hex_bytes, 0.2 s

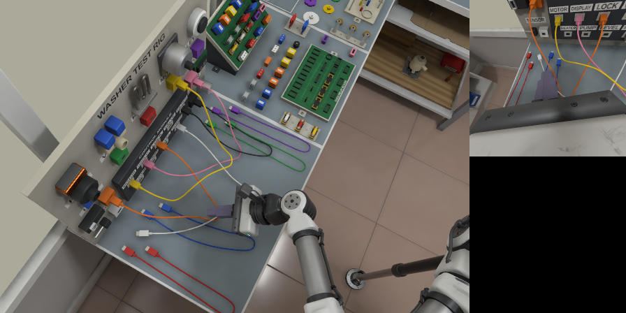R 28 928 240, -81 58 9, 11 0 99, 0. Camera 1095, 8 92 39, 100 -9 0

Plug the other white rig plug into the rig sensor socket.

91876F97D88A7FE79DFFF
